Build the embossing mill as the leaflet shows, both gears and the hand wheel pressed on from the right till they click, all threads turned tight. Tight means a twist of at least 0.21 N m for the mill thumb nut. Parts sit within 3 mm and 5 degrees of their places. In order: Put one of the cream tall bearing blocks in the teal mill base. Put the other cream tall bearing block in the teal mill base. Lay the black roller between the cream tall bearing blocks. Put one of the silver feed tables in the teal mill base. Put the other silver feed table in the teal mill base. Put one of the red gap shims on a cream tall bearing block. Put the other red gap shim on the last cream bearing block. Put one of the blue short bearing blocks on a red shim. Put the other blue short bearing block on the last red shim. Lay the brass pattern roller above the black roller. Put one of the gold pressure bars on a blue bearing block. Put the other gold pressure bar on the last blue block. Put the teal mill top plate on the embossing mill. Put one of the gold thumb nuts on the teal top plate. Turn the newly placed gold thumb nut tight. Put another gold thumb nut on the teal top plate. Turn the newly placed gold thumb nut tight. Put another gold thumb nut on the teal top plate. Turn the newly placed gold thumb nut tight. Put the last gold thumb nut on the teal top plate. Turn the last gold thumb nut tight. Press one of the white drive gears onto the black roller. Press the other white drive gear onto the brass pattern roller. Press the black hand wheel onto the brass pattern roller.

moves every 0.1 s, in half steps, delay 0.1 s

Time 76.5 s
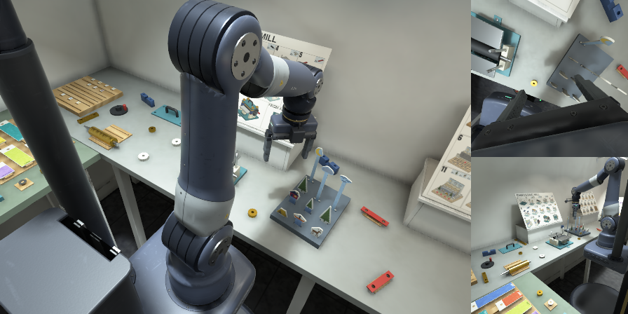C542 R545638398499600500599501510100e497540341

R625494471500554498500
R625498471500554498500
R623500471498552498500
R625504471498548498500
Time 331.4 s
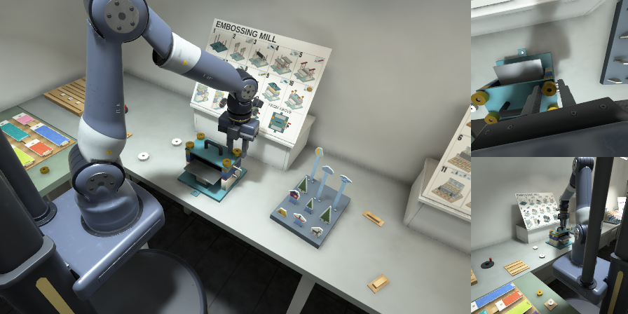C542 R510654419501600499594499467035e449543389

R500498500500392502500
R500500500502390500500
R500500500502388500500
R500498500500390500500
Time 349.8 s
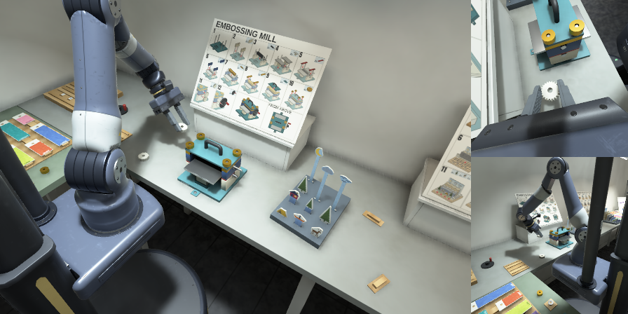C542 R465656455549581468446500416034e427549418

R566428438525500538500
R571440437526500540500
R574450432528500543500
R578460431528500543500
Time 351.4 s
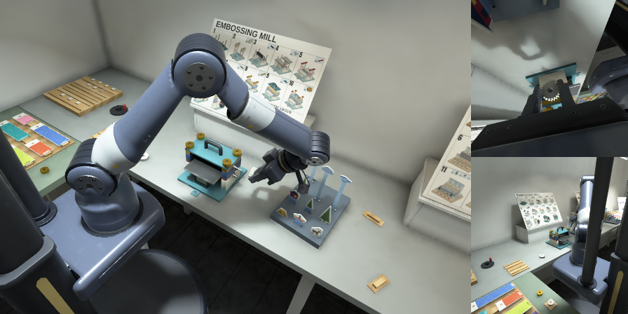C542 R522663403446577534446500416034e486564379

R467544520
R479528514
R488514508
R495504503
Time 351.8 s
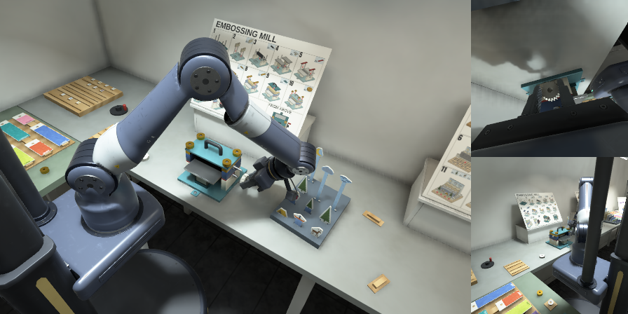C542 R517672406446576535446500416034e489566381

hold
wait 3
R498498502
hold
hold
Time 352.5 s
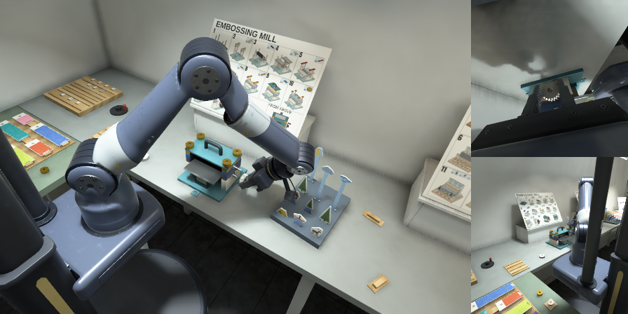C542 R516672407446577535446500416034e489566381

R498500500
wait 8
R496498501
R491498502
R489498504500502500500
R489500504
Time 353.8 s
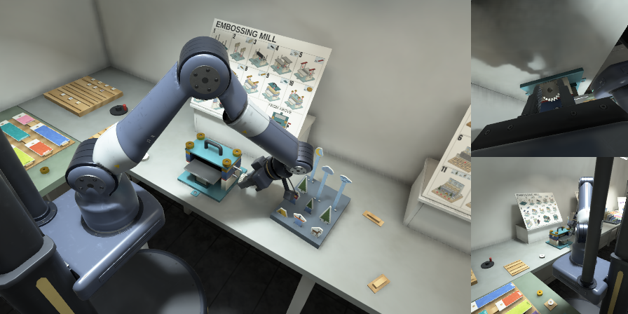C542 R515672407446576535446500416034e488566381

R491500504
R491498504
R489498506
R489500506
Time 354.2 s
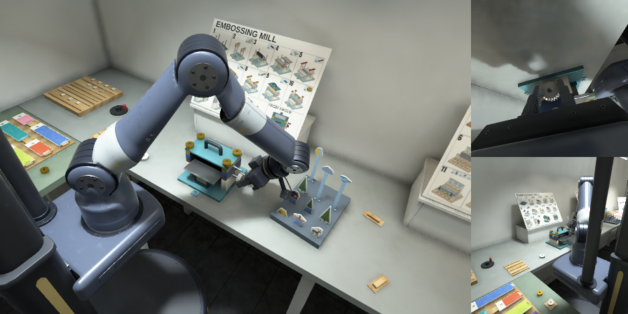C542 R513672408446576535446500416034e487565382

R489500506
R489498506
R491498506
R491498506
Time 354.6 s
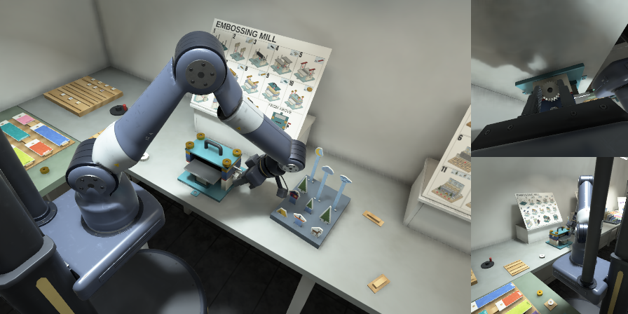C542 R511672409446577535446500416034e486564382

R491498506
R489498506
R489498504
hold
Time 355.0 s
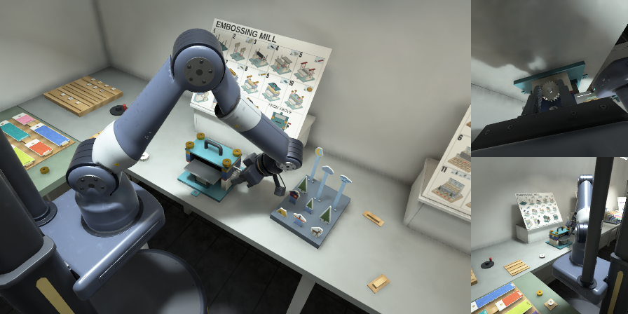C542 R510672410447577535446500416034e485563383

hold
R498500500
R505500495
R508498493
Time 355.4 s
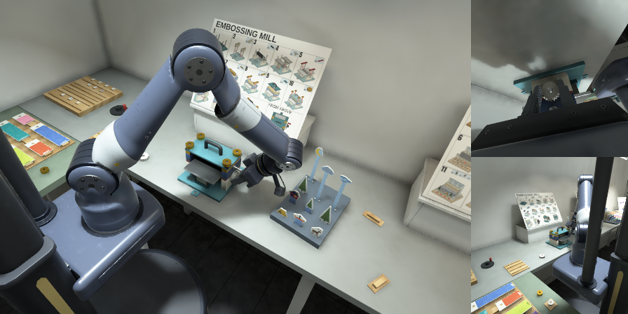C542 R510672410446577535446500416034e485563383

hold
hold
R502498498498500498511
R500500498
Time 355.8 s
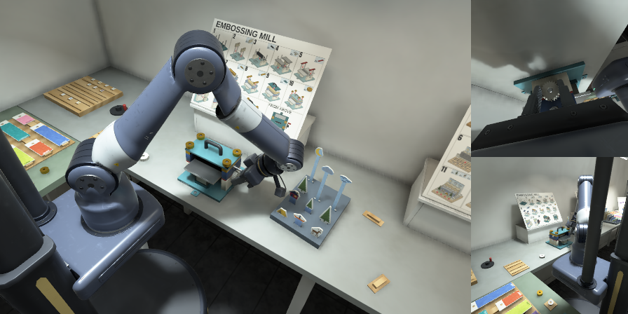C542 R510672410446576535446500416034e486564383

hold
hold
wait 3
R509488494
R521476486
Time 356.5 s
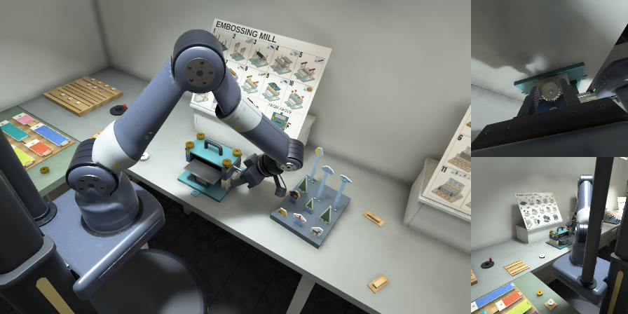C542 R510672410446577535446500416045e485564383

R534462477
R536448473498498498500
R514432483495498493500
R477422501491496486511
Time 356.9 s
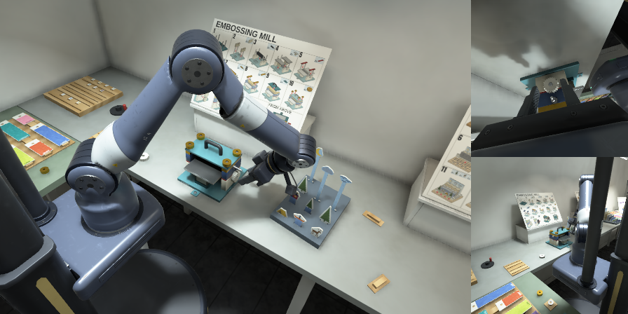C542 R517664405447578534446500416045e484562380

R441416520487494477500
R416422531482494472500
R400434536480494467500
R395448541479492463500
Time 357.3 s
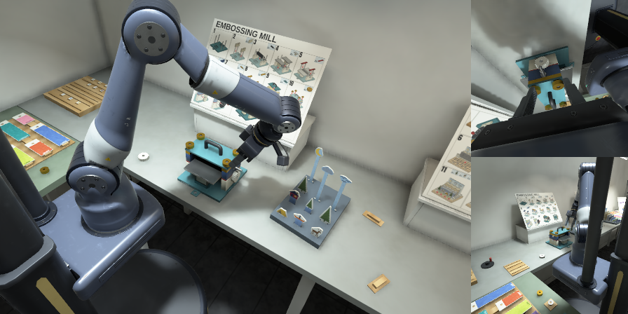C542 R507647408459588524449500414056e462547382

R390464544478492460500
R390478544478492460500
R397494541480490461500
R408506538481492463500
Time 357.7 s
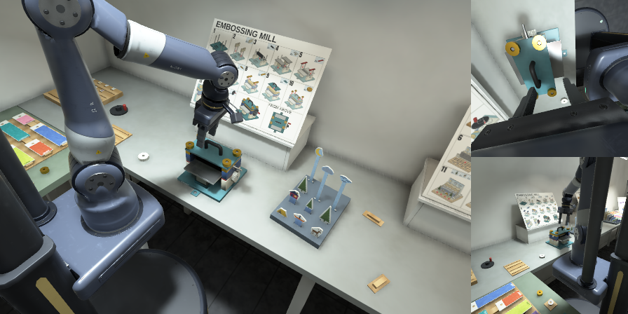C542 R483639418487599507454500411056e427539377

R412514538483492464500
R416522537485492466500
R421530536485494466500
R421540536485494466500
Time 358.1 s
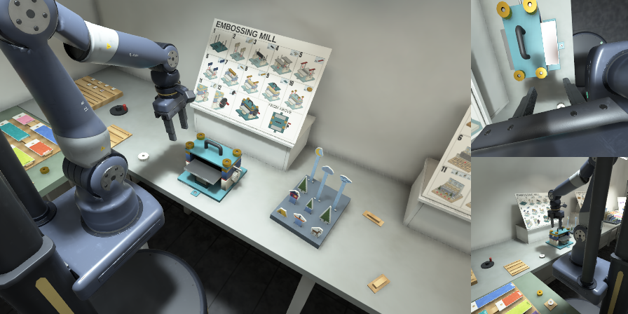C542 R463641426516598493461500408056e419539367

R418548538487494466500
R416562539487494466500
R418574540487494466500
R422582539488494469500
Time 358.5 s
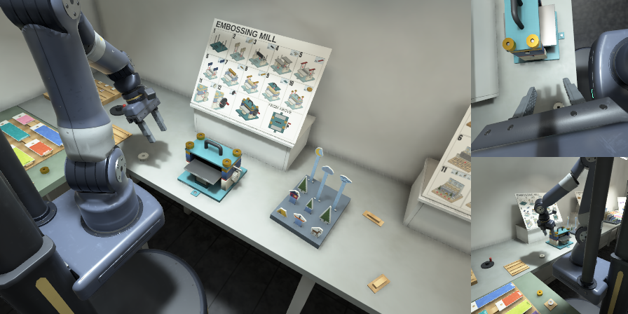C542 R445652434542589485465501406056e423539384

R434582533489494475500
R457570521493496484500
R479550510496500491500
R493528503
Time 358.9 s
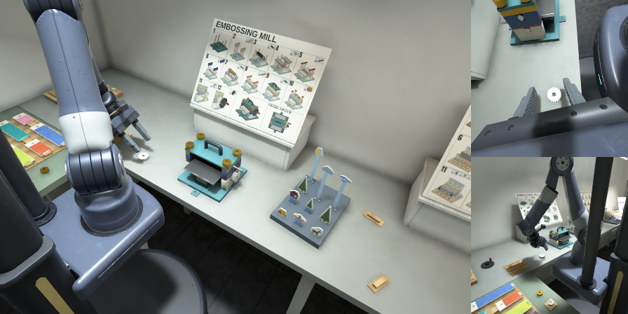C542 R430668441560578481470500405056e409548414

R498510502500500500500
hold
hold
hold
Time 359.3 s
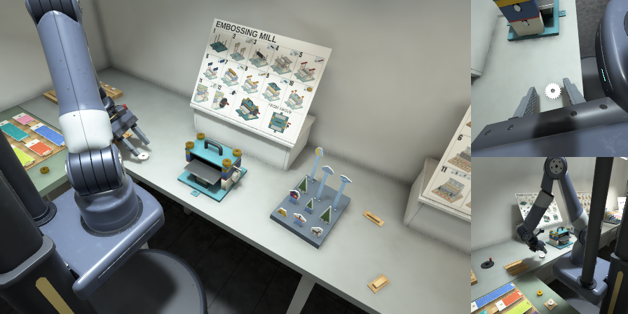C542 R429672442561577481470500405056e407551418

hold
R502500498
R505500497
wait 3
R500506498
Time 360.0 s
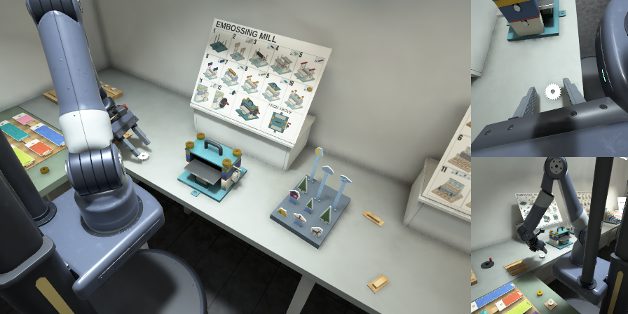C542 R430672442561577481470500405056e407551418

R500516498
R502528498
R502534498
R500528498
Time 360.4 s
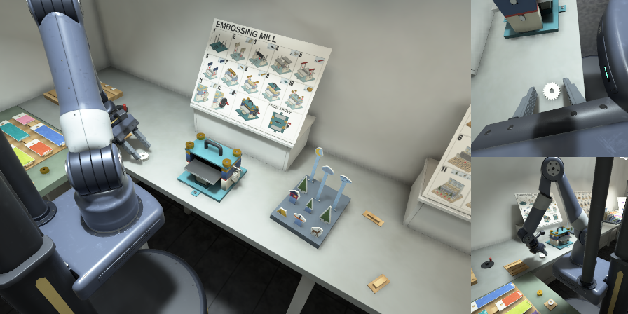C542 R430677442561577480469500405056e406553421

R500518498500500500500
R502510498
hold
hold
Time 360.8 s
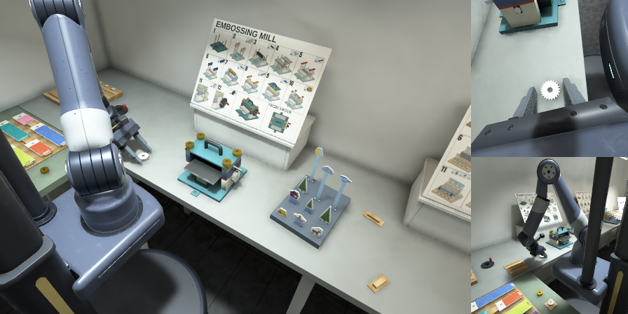C542 R430680442561577480469500405056e404556425

R500498498500500500469
hold
hold
hold
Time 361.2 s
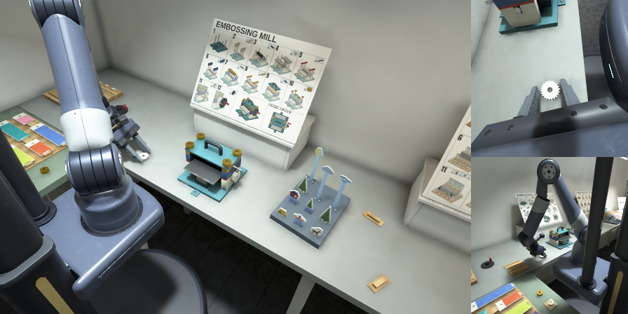C542 R430680442561577480469500405039e404556425

hold
hold
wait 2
R500484498
R501464496501500504500
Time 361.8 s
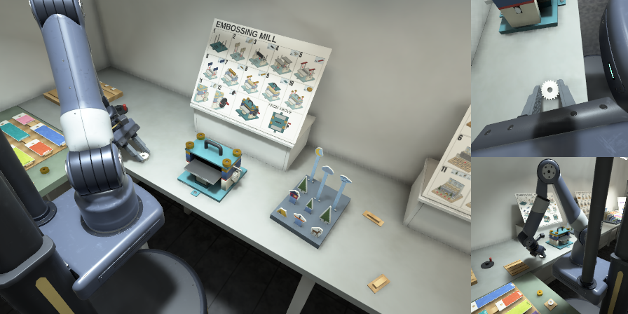C542 R430680442561577480469500405034e404556425

R503434486504502511500
R509410477506504518500
R525398460509504526500
R541400450510506531500
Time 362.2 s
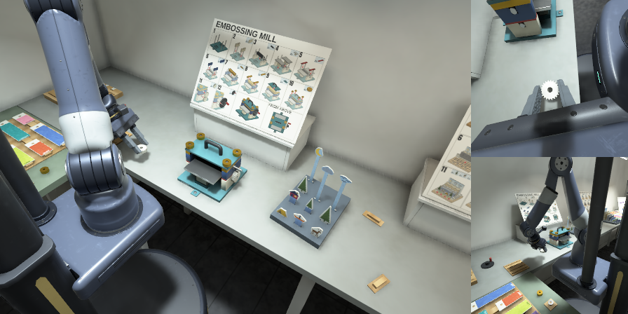C542 R430667439555582482468500405034e412546409

R557412443513506534500
R568426441515506536500
R569446447513506534500
R567460455512506531500
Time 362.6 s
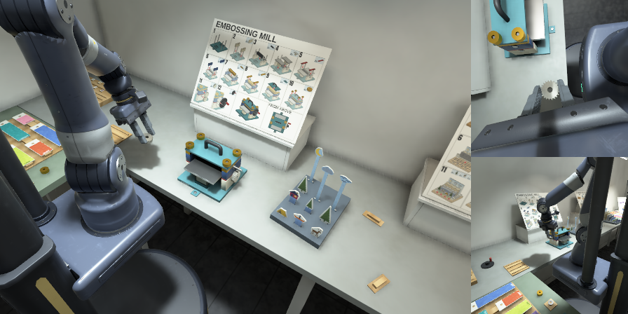C542 R442648428531595489464500407034e423539368

R563470462511506527500
R565476465511506527500
R568482468510504529500
R570484468512504529500
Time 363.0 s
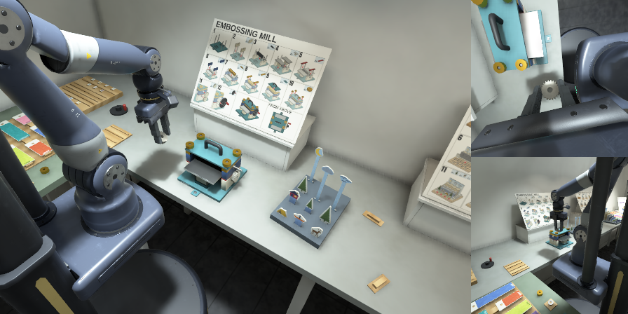C542 R456640418508600497460500408034e411541357

R579488466514506532500
R590492462517508534500
R600500462519508537500
R610506462520508541500
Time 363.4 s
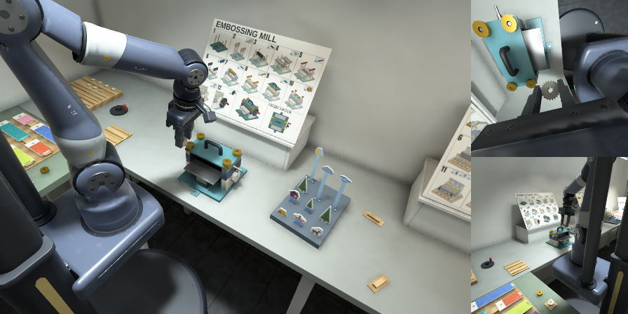C542 R473637411483598509456501410034e416539372

R616516465520506541500
R619528468520506541500
R614542475521508537500
R609558487520508533500
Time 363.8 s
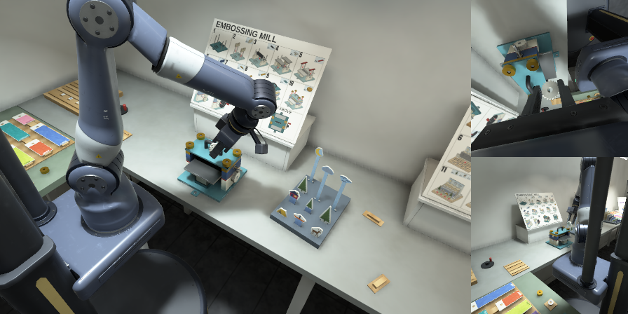C542 R497640403455586525451500413034e453544379

R593572497516506530500
R567584512515504526500
R536578522510504519500
R506556522506502509500
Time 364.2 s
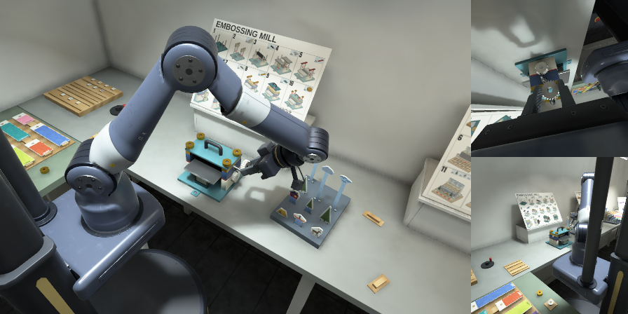C542 R517655402439569539447500415034e485563377

R492532517503502505500
R492512509
hold
hold
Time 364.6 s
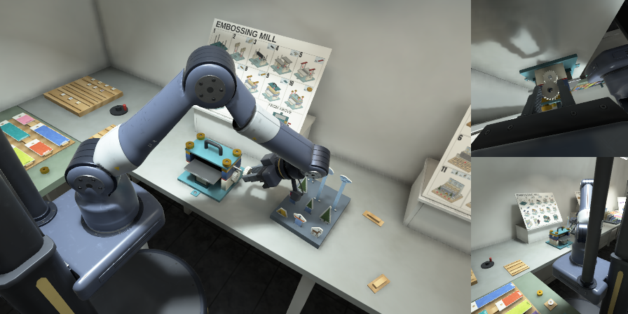C542 R518663405436564542446500416034e491569378

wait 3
R496500499
R496500501
hold
hold
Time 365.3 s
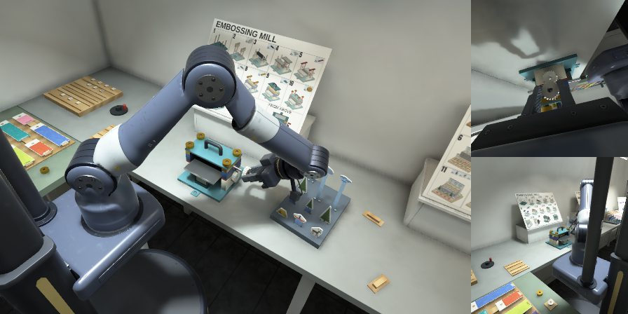C542 R517663406436564541446500416034e491569378

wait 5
R493500503
R489500506
R489498506
R491498504
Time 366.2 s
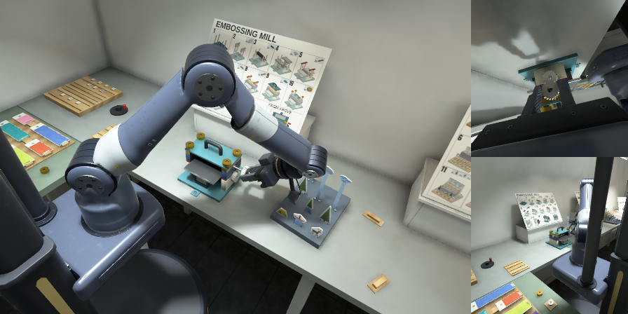C542 R516663406436564541446500416034e491568379

R491498504
R491498506
R491498506
R491500504
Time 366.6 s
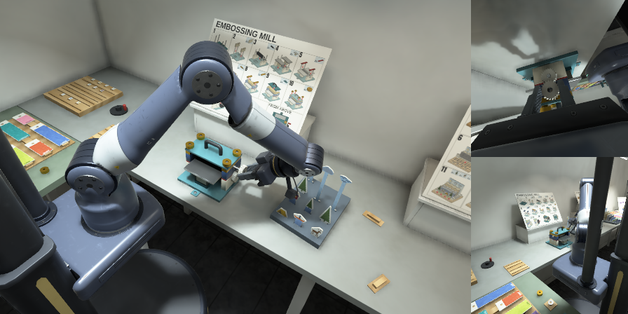C542 R514663408436564541446500416034e490567379

R491500504
R491500506
R491498506
R489498506
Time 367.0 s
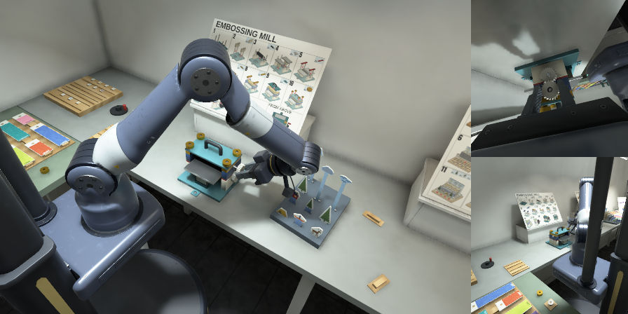C542 R513663409436564541446500416034e489567380

R489498506
R491500506
R491500504
R491498504
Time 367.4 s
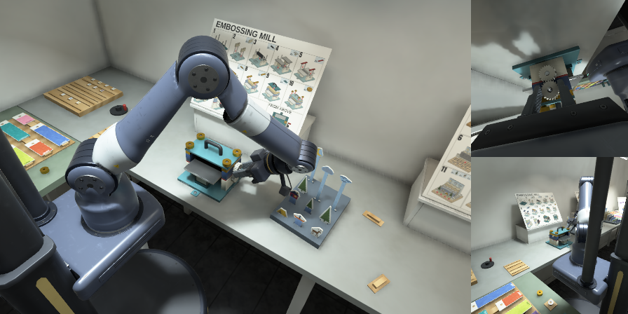C542 R511663410436564541446500416034e488566381

R491498504
R491500504500500502500
hold
hold
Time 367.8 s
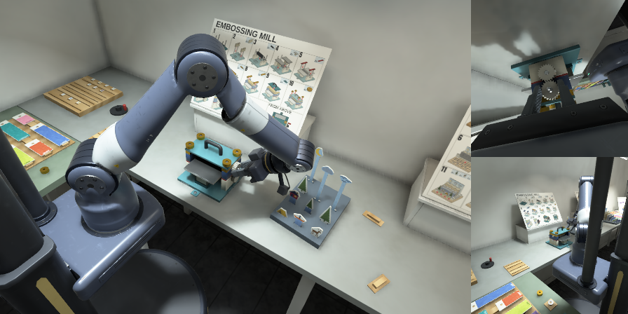C542 R510663411436565541446500416034e487565381

R498498500
R505498495
hold
hold
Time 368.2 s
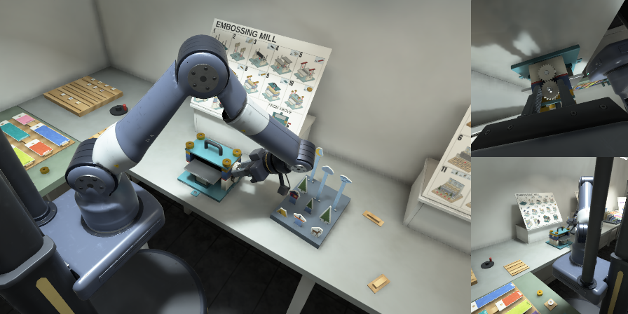C542 R510663410435564541446499416034e488565381

R503498497500500500510
R502498498
hold
hold
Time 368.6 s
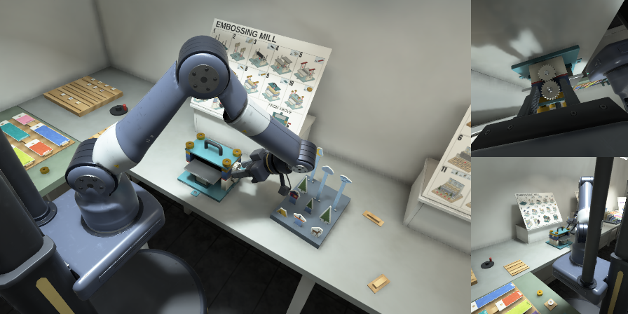C542 R510663410435564541446499416044e488566381

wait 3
R508492491
R519482486
R526468483498498498500
R523456487497496493500
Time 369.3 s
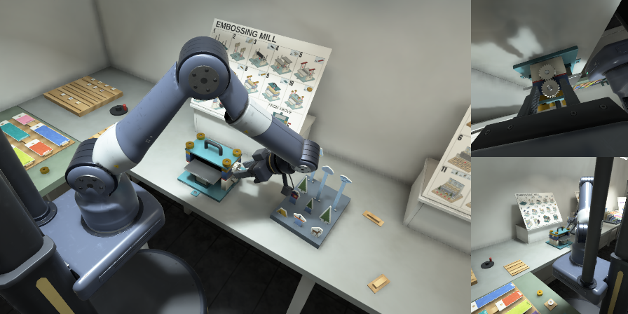C542 R513661409435564541446499416044e488566380

R494442507494492491500
R458434532492490488495
R431434553490486481500
R420444561489482477500
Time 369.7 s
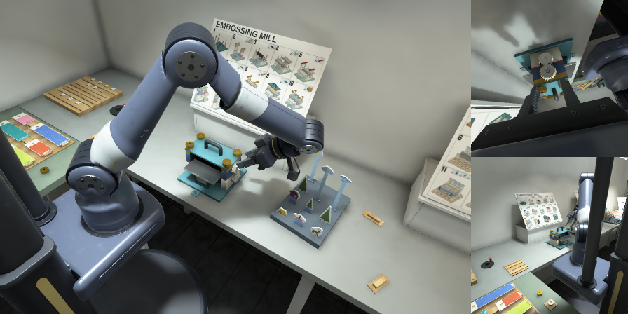C542 R512649410438570535450499413041e479558382

R412450567489480475500
R410458569489480473500
R410468569488480471500
R409474571488478469500
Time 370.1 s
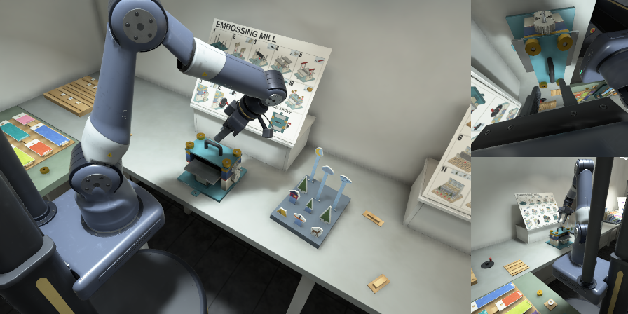C542 R493638425449583520463500407039e455545387

R409478571491476467500
R410482569493474466500
R411488571495474464500
R410492575496474462500
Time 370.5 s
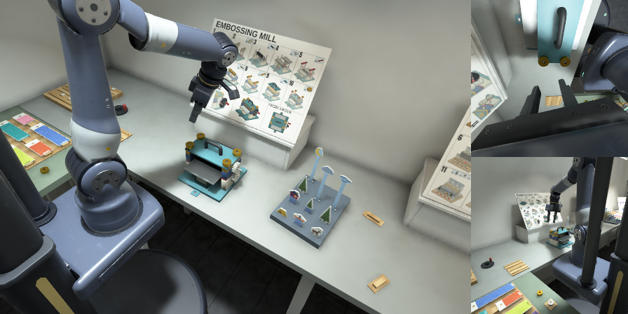C542 R473633440470595505481499402039e435540386

R412498575498474463500
R412502577500474461500
R412506577502474462500
R411510579504472462500
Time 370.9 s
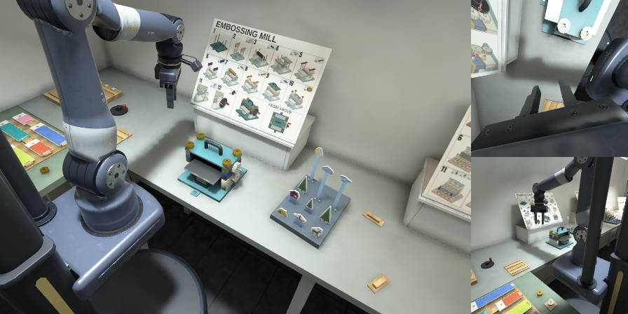C542 R453633457499600499501499400039e427539385

R413514580506474462500
R413518582508474461500
R413524582508474463500
R413528582509476465500
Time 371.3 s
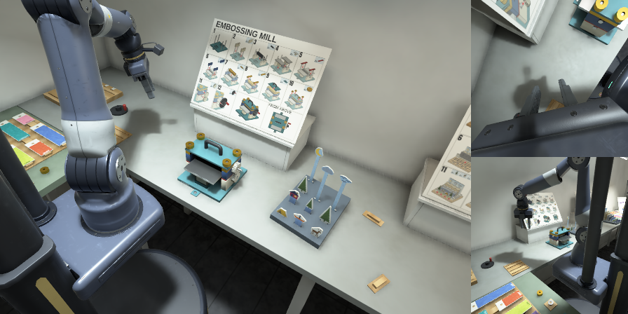C542 R434636474528596506522500402039e422541395

R413534582513476466500
R414536578513476468500
R413542580513476470500
R416548578514478472500
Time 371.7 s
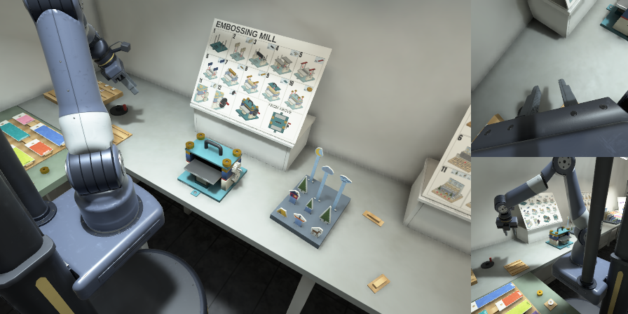C542 R414643492549585520539499408039e410547412

R421554573515482477500
R424560570515484479500
R432566561512484482500
R446564550509488486500
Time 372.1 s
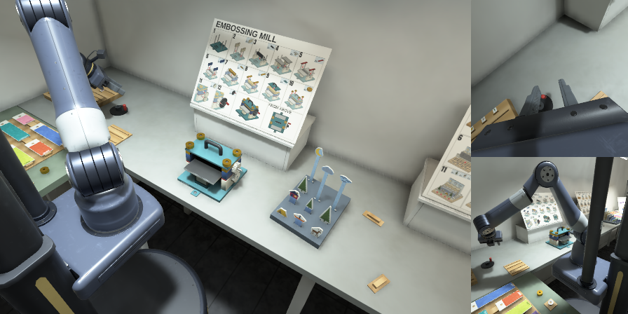C542 R395654508560571537552500415039e393561428

R469550532506492491500
R486536516505494495500
R499518504
R502506500
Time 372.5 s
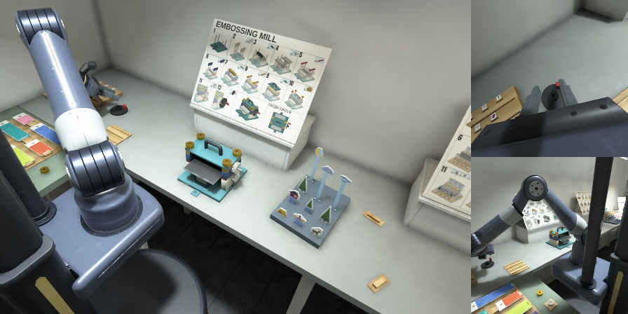C542 R386665516563564544558500419039e385572435

hold
hold
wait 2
R503498497
R505498497
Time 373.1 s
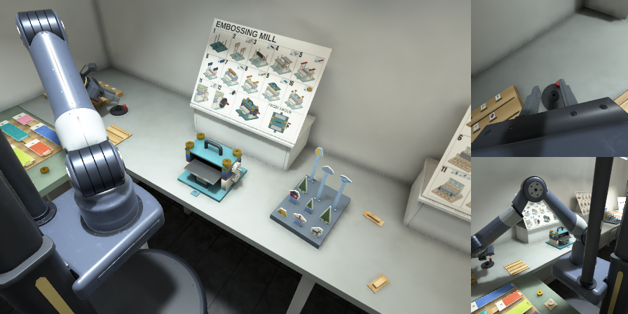C542 R386666516563564545558500419039e384573435

hold
hold
hold
R500504498
R500514498500502500500
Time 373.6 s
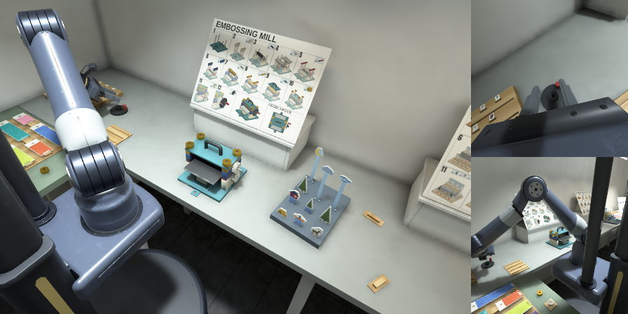C542 R387666516563564545558500419039e385573435

R502526500498506500500
R502536500498508502500
R502538500500506500500
R500536498
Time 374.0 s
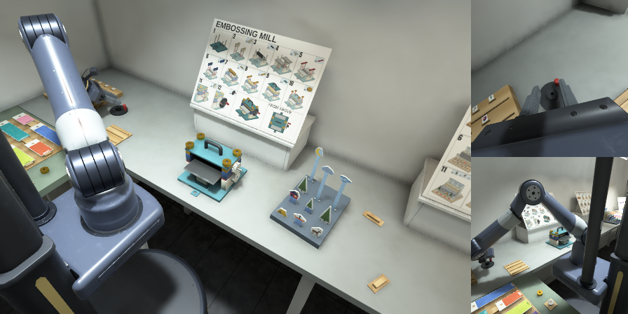C542 R387672516564564542555499417039e383577438

R500530498
R500518498
R502508498
hold
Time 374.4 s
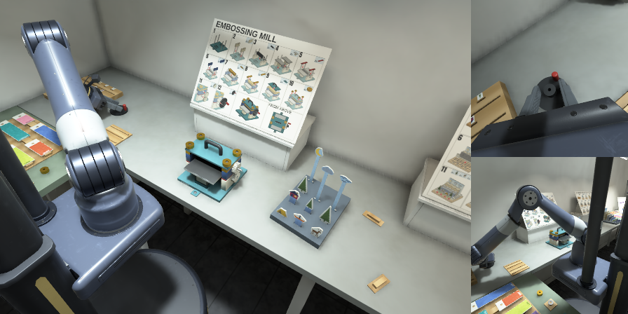C542 R387678516565564541554499416039e382581440

hold
R500498498500500502473
hold
hold
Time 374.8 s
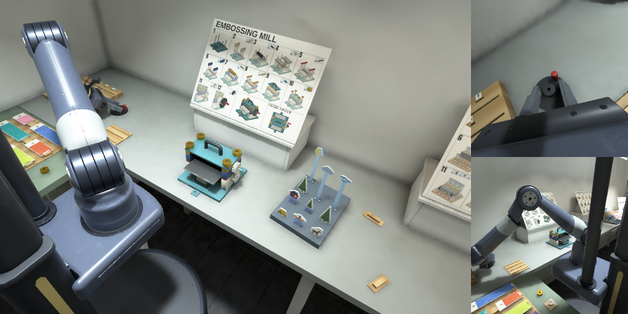C542 R387679516564564541554499416035e382581440

hold
hold
hold
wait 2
R500484498
